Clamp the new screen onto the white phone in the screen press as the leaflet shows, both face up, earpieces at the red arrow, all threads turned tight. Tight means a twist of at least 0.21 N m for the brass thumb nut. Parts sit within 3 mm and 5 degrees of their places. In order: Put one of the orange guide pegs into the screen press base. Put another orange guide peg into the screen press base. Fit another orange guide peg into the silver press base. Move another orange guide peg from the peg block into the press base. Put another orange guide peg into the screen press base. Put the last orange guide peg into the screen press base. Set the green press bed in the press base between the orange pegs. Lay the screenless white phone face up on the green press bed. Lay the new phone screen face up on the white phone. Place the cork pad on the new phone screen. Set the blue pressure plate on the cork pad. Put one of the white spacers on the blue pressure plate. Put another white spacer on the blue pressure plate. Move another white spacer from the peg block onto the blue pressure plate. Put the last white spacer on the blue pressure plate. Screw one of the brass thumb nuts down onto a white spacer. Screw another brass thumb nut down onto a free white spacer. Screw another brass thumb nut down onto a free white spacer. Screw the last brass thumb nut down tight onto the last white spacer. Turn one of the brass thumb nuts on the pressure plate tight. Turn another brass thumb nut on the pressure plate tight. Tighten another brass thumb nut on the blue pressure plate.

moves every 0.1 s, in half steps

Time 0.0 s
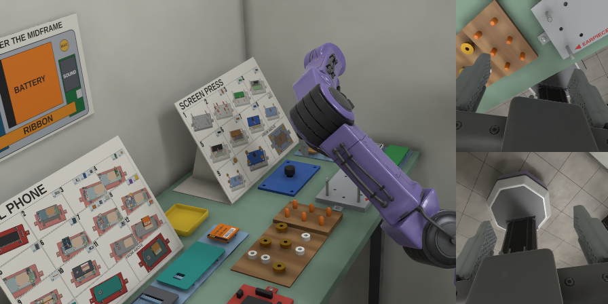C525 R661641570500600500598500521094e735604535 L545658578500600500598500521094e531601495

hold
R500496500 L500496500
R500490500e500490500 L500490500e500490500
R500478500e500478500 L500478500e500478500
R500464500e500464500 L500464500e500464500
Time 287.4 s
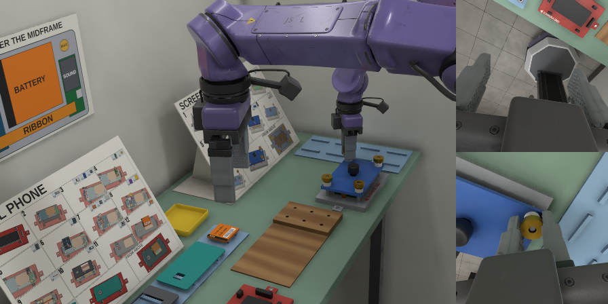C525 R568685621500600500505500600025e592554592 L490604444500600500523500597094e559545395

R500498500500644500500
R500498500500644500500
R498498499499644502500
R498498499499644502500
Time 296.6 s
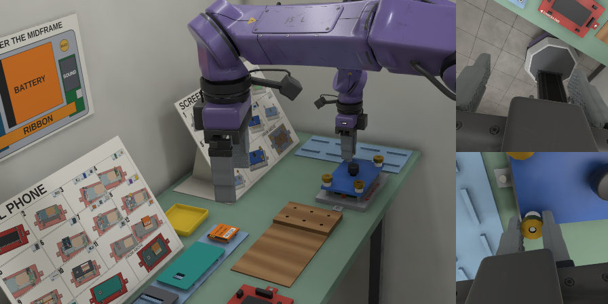C525 R569685621500600500452500413025e569563570 L490603444500600500523500597094e558545395

hold
hold
hold
hold
hold
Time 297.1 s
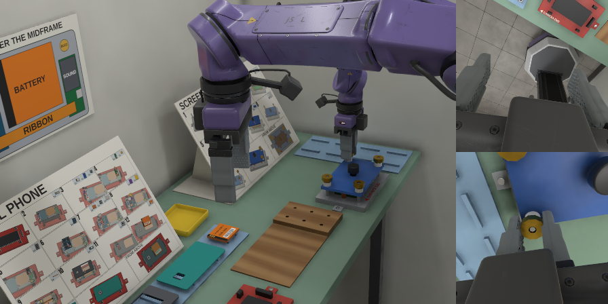C525 R569685621500600500446500416025e569563570 L490603444500600500523500597094e558545395

R497500500500508500500e496502495
R497500500500516500500e496504495
R497500500499520502500
R497500500499522502500
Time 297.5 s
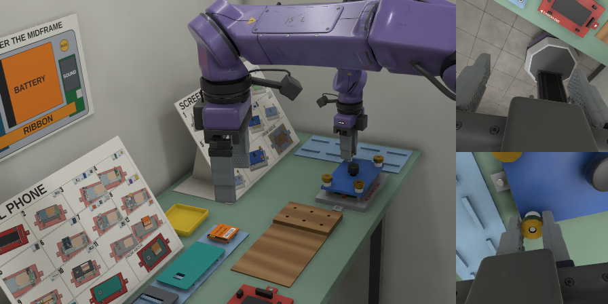C525 R569685621500600500441500419025e568564569 L490603444500600500523500597094e558545395

hold
hold
R497500500502504501500
hold
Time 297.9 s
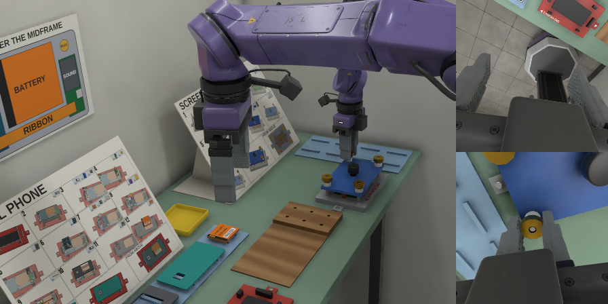C525 R569685621500600500436500423025e568564569 L490603444500600500523500597094e559545395

hold
hold
R497500500500526500500
R497500500500550500500
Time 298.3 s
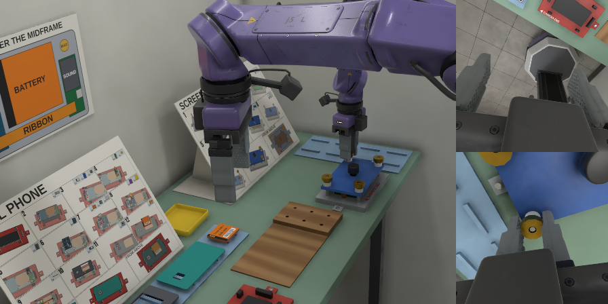C525 R569685621500600500431500427025e568564569 L490603444500600500523500597094e559545395

R497500500500554500500
R497500500500544500500e493506492
R497500500500526500500
hold
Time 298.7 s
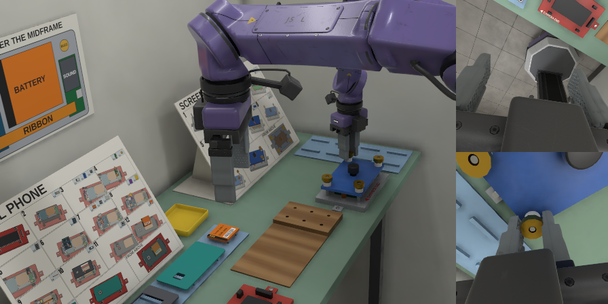C525 R568685621500600500417500444025e567565568 L490603444500600500523500597094e559545395

hold
hold
hold
R500500500500500500500
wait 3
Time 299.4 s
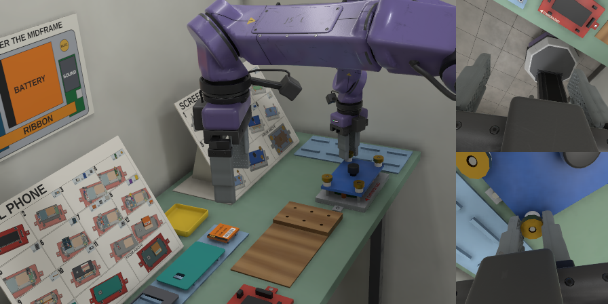C525 R569685621500600500416500445025e567565568 L490604444500600500523500597094e558545395

hold
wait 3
R500500500500500500513
hold
hold
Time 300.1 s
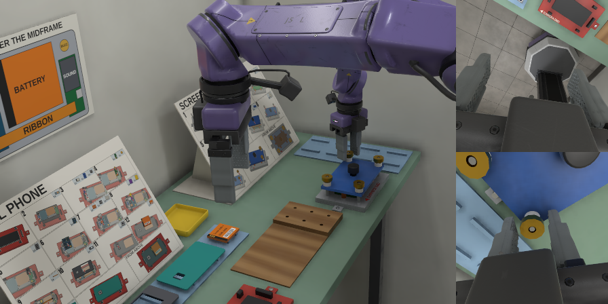C525 R568685621500600500416500445038e567565568 L490604444500600500523500597094e558545395

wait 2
R500488500
R498468499
R497454490502492501500
R497448478502476501500
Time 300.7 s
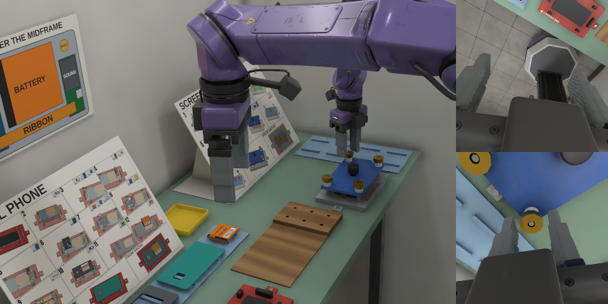C525 R568681621500600500417500445038e568562566 L490604444500600500523500597094e558545395

R499458466500448500500
R499472462500414500500e514466473
R500488457498388499500
R498496450500374500500
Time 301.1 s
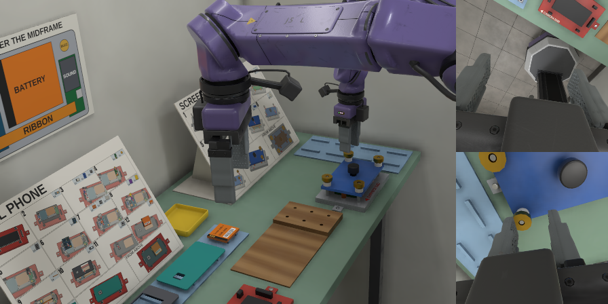C525 R568676615500600500443500418038e570556561 L490604444500600500523500597094e558545395

R497500445501368498500
R498500440501364498500
R499500439501364498500e523468490
R499498439500364500500e525468494
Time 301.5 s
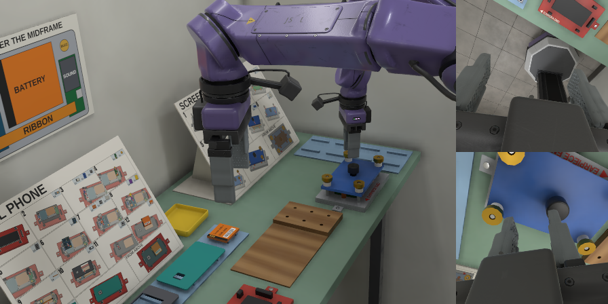C525 R567676606500600501512501401038e573551560 L490604444500600500523500597094e558545395

R498500440500364500500e525470497
R498500440498364499500e528470504
R497500439498364499500e528472506
R497500439500364500500
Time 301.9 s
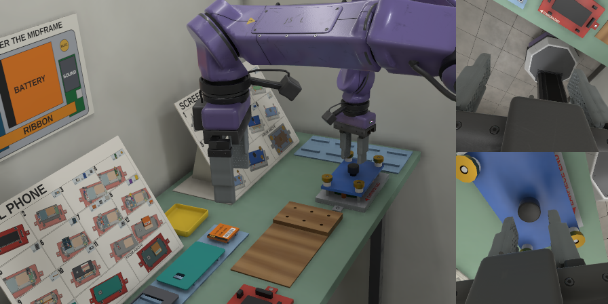C525 R567676597500600500575500434038e578546560 L490604444500600500523500597094e558545395

R497500439500364500500
R498500438500364500500
R498500440501364498500
R498500443500364500500
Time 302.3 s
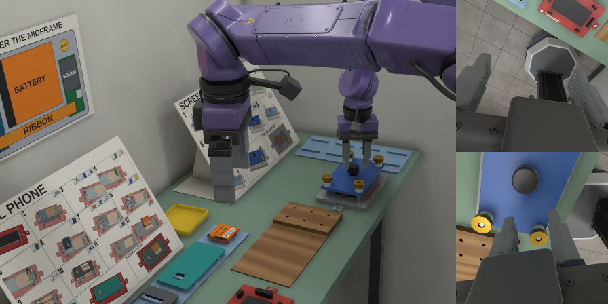C525 R567676587500600500600500503038e582543561 L490604444500600500523500597094e558545395

R498506448500372500500
R497516452500386500500
R498532460500416500500
R498548473500450500500
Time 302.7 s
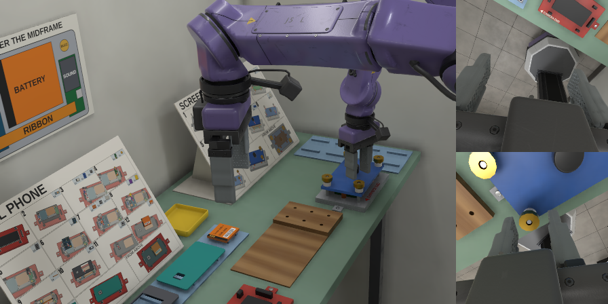C525 R566678579500600500579500562038e583542563 L490604444500600500523500597094e558545395

R499546484500476500500
R499534494
hold
hold
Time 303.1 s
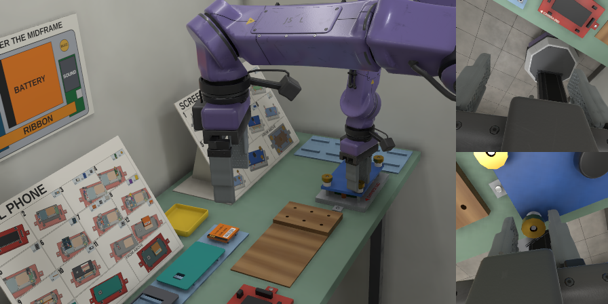C525 R566684578500600500572500570038e579547566 L490604444500600500523500597094e558545395

hold
hold
R500500500500500500462
hold
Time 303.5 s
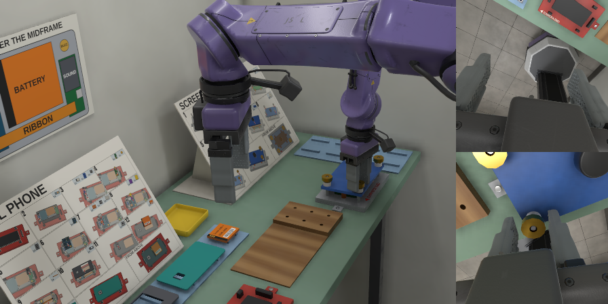C525 R566684578500600500572500570037e579547567 L490604444500600500523500597094e558545395

hold
hold
hold
R500498500500526500500
R498500499500564500500
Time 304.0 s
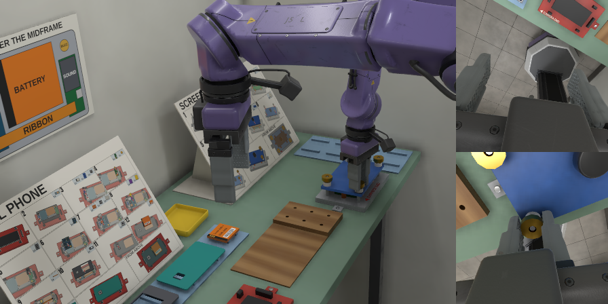C525 R566684578500600500573500568025e579547566 L490604444500600500523500597094e558545395

R498500499499602502500
R498500499499622502500
R498500499499630502500
R498500499499632502500
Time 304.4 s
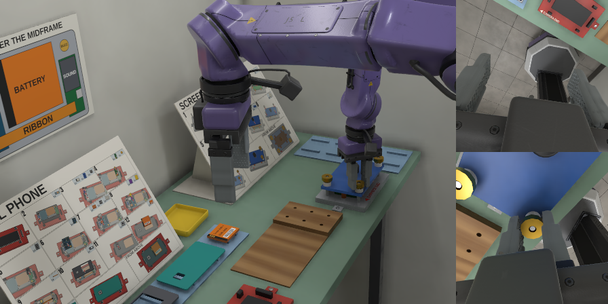C525 R566684578500600500599500516025e578547563 L490603444500600500523500597094e558545395

R498500499499634502500
R498500499499634502500
R498500499499634502500
R498500499499634502500
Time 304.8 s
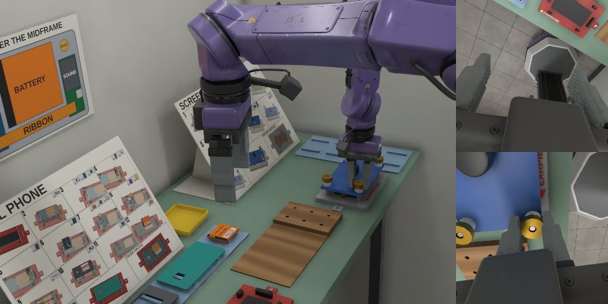C525 R566684578500600500585500447025e576548558 L490603444500600500523500597094e558545395

R497500498500622503500
R497500498502602501500e487508462
R497500498502578501500
R497498498500554500500
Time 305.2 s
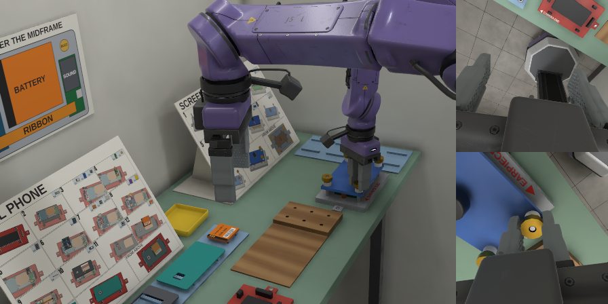C525 R567684578500600500540500408025e574549553 L490603444500600500523500597094e558545395

R496498499500534500500
hold
hold
hold
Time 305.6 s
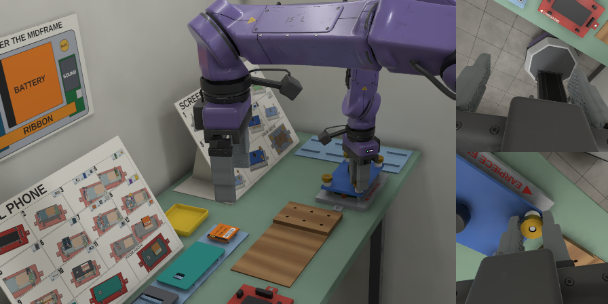C525 R567684578500600500526500403025e573550551 L490603444500600500523500597094e558545395

hold
hold
R496498499500518503500
R496498499500536503500
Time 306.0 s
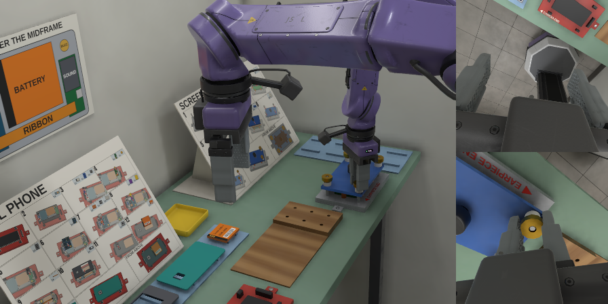C525 R567684578500600500521500402025e573550551 L490603444500600500523500597094e558545395

R496498499500542503500
R496498499500536500500
hold
hold
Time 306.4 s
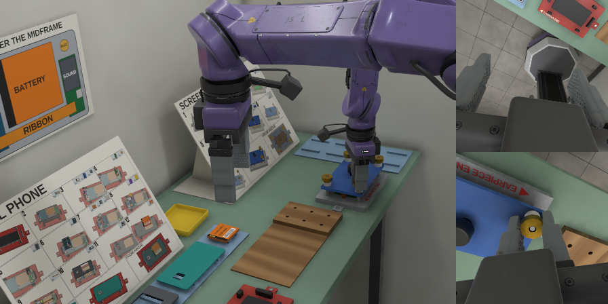C525 R567684578500600500504500400025e572550550 L490603444500600500523500597094e558545395

hold
hold
hold
R496498499500526503500
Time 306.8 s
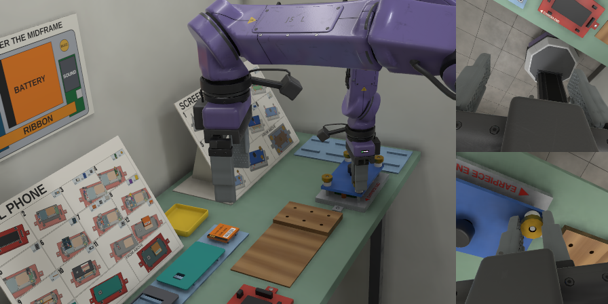C525 R567684578501600500502500400025e572550550 L490603444500600500523500597094e558545395

R496498499500546503500e499502489
R496498499500552503500
R497498500500542500500
R497498500500526500500
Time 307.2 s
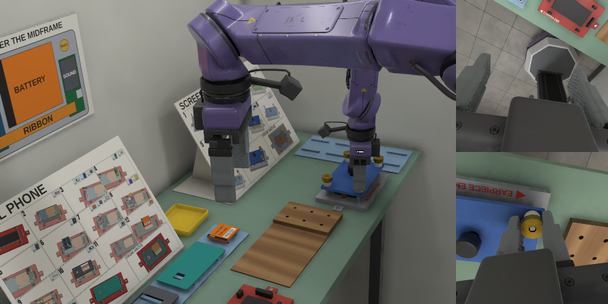C525 R567684578500600500478500402025e572551548 L490603444500600500523500597094e558545395

hold
hold
hold
hold
R497498500502516501500
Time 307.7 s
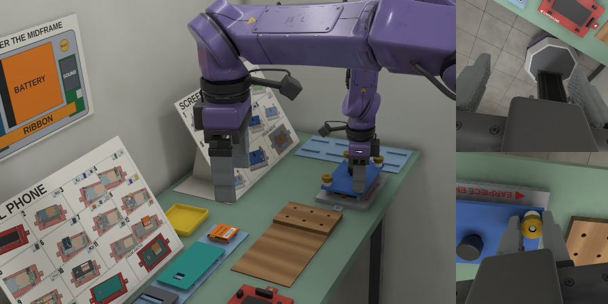C525 R567684578500600500474500403025e572551547 L490603444500600500523500597094e558545395

R497498500502530501500
R497498500502536501500
R497498500500530500500
R497498500500520500500
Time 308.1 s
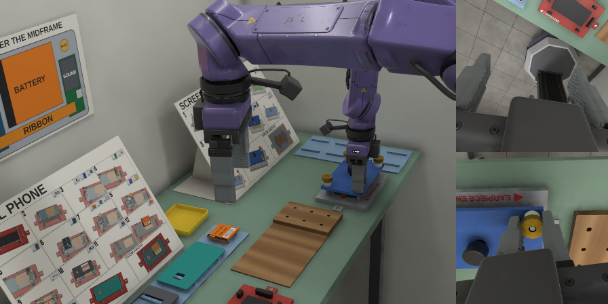C525 R566684578500600500460500408025e571551547 L490603444500600500523500597094e558545395

hold
hold
hold
hold
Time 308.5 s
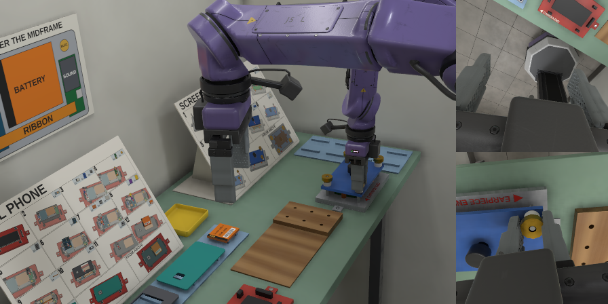C525 R566684578500600500456500410025e571552546 L490603444500600500523500597094e558545395

R497498500500518500500e503496510
R497498500500532503500
R497498500500536503500
R497498500500532503500
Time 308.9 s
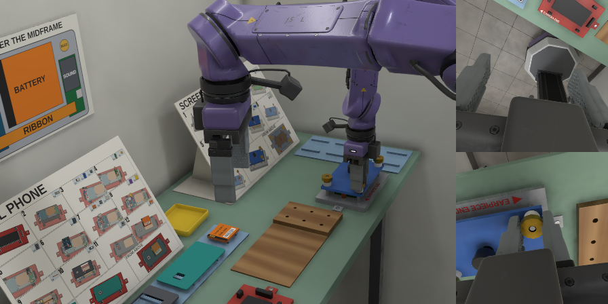C525 R566684578500600500445500417025e572551548 L490603444500600500523500597094e558545395

R497498500500522500500
hold
R497498500500506500500
hold
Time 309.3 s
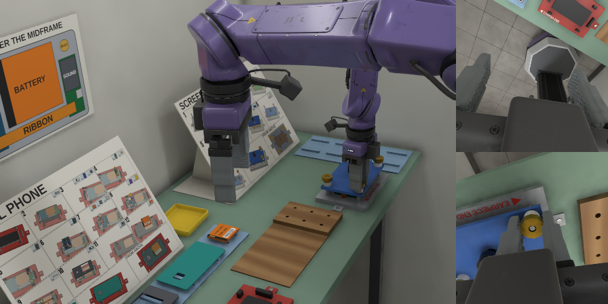C525 R566684578500600500439500421025e572551548 L490603444500600500523500597094e558545395

hold
R500500500500500500500
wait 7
R500500500500500500513
hold
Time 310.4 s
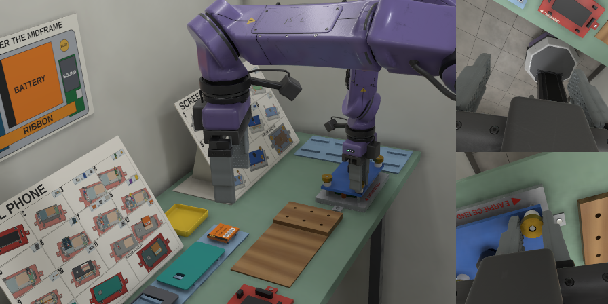C525 R566684578500600500439500421036e572551548 L490604444500600500523500597094e558545395

hold
hold
R500494500
R497476500
R492460504500494500500e522474479
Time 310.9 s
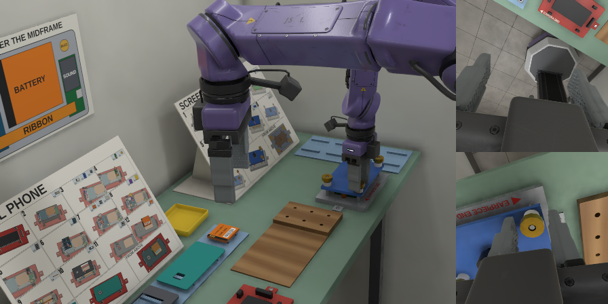C525 R566683578500600500439500421038e573549546 L490604444500600500523500597094e558545395

R487456507500468500500e525470487
R481466511500436500500e522476502
R480478512500406500500e515484514
R480488512500386500500
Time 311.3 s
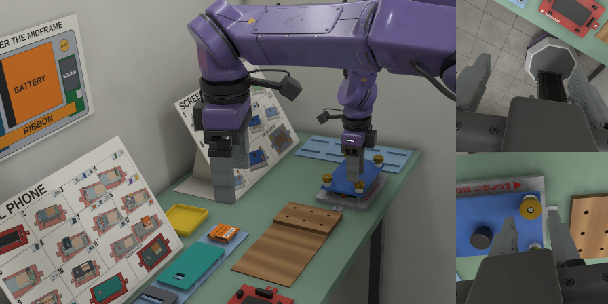C525 R564678579500600500462500407038e576546546 L490604444500600500523500597094e558545395

R480494512500376500500
R477498513500372500500
R476498514500370500500
R475500516502370501500
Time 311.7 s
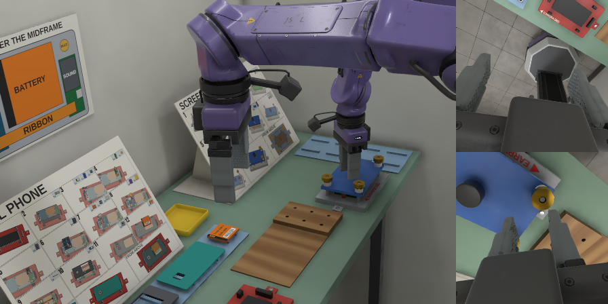C525 R560677581500600500529500404038e577545551 L490604444500600500523500597094e558545395

R474500518502370501500
R474500518500370500500
R472500516501370498500
R472500516501372498500
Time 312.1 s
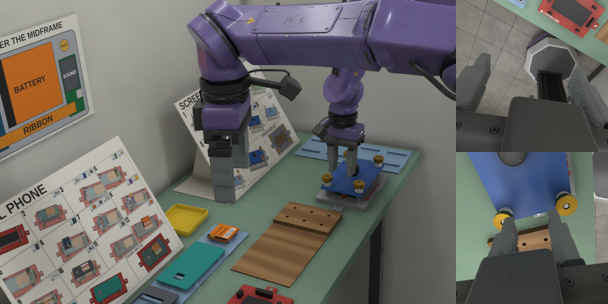C525 R556677584500600500584500446038e578545558 L490604444500600500523500597094e558545395

R475500516500372500500
R475500516500372500500
R479500514500370500500
R480504512502372501500
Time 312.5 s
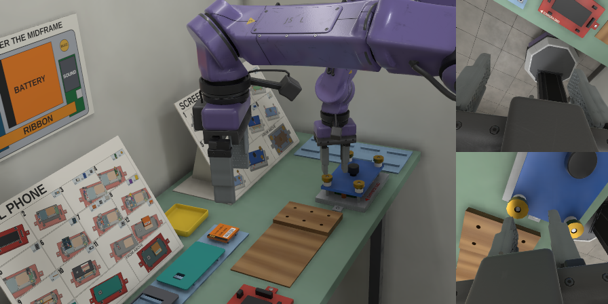C525 R552677586500600500599500513038e579546564 L490604444500600500523500597094e558545395

R480510512502380501500
R480518512500396500500
R483532512500430500500
R485542509500462500500
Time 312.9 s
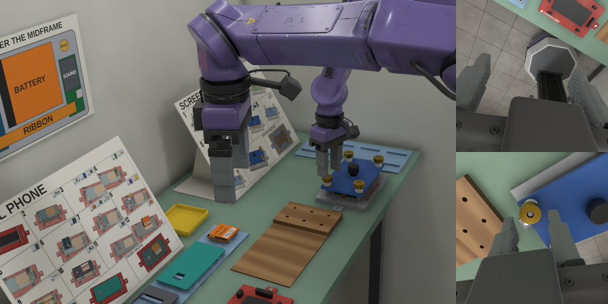C525 R549680588500600500575500566038e580548571 L490604444500600500523500597094e558545395

R492536507
R496522502
hold
hold
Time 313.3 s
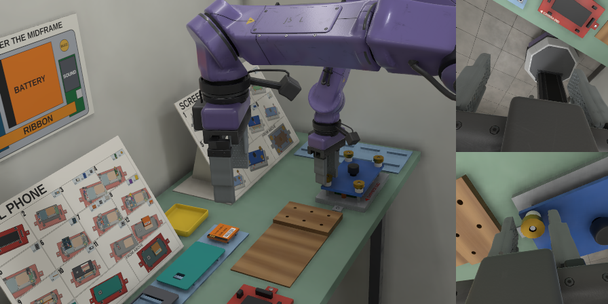C525 R548684589500600500570500571038e578552573 L490604444500600500523500597094e558545395

hold
hold
R500500500500500500462
hold
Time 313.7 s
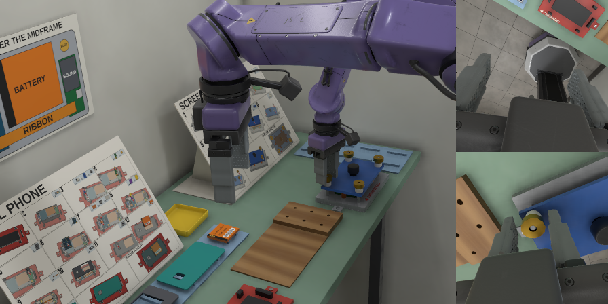C525 R548684589500600500570500571037e578552573 L490604444500600500523500597094e558545395

hold
hold
R500500500500510500500
R500500500500550500500
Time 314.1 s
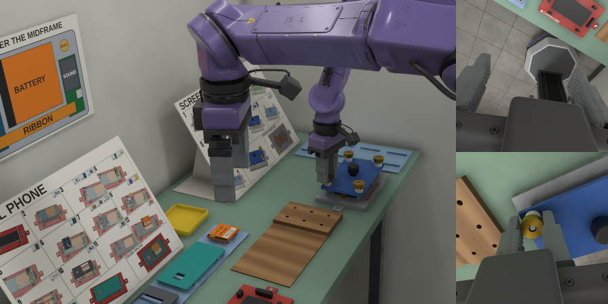C525 R548684589500600500575500566026e577552572 L490604444500600500523500597094e558545395

R500500500500594500500
R500500500500626500500
R500500500500642500500
R498500499500648500500
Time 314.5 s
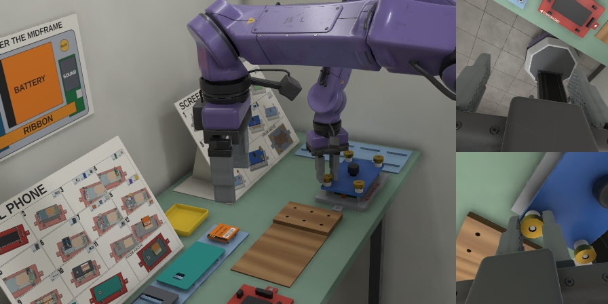C525 R548684589500600500599500511026e575552568 L490604444500600500523500597094e558545395

R498500499500650500500
R498500499500650500500
R498500499499650502500
R498500499499650502500
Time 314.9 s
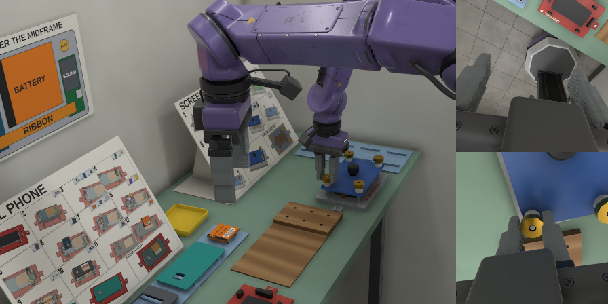C525 R549684589500600500576500435025e571554560 L490603444500600500523500597094e558545395

R498500499500650500500
R498500499500650500500
R498500499500644500500
R498500499500622500500
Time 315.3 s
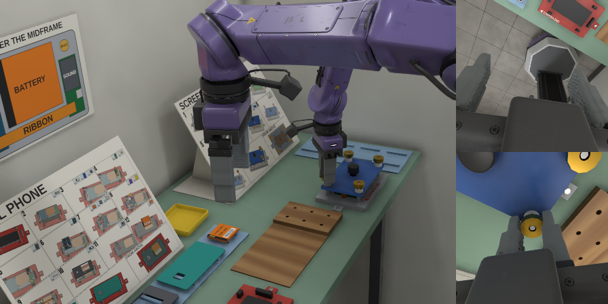C525 R549684589500600500506500400025e569556553 L490603444500600500523500597094e558545395

R497500500500596500500
R497500500500568500500
R497500500500546500500
hold
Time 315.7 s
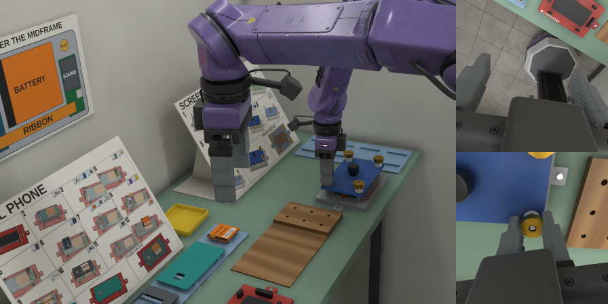C525 R549684589500600500469500405025e567558549 L490603444500600500523500597094e558545395

hold
hold
hold
hold
R497500500500508500500
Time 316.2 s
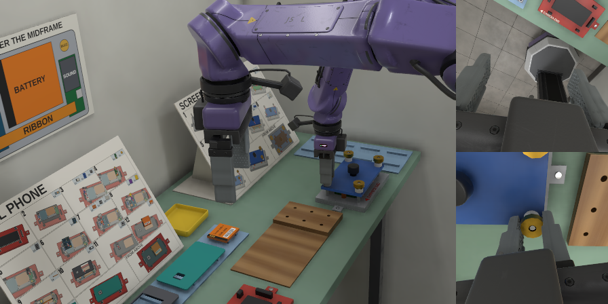C525 R549684589500600500466500406025e567558549 L490603444500600500523500597094e558545395

R497500500502514501500
R497500500502514501500
hold
hold
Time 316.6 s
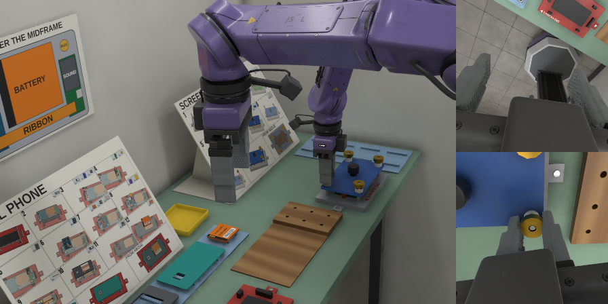C525 R549684589500600500460500408025e567558549 L490603444500600500523500597094e558545395

R497500500500502500500
hold
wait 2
R497500500500506500500
R497500500500512500500
